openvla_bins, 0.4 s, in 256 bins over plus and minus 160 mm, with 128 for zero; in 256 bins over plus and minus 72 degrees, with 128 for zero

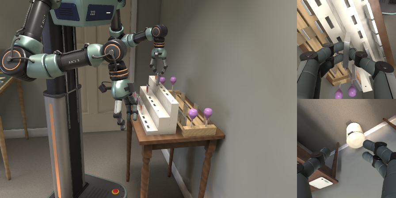R -71 74 795, 14 94 30, 32 -33 89, 56, tips 0 -37 145, 12 36 146, -12 36 146. L 59 -153 1383, -1 93 36, -96 -11 26, 5, tips 0 11 145, 12 -11 147, -12 -11 146. Base. Camera 630, 6 -93 -37

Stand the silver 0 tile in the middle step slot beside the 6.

128 128 128 128 128 128 114 128 128 128 128 128 128 128 128 128 96 156 156 131 85 111 0 128 128 128 128 128 128 128 128 128 128 128 128
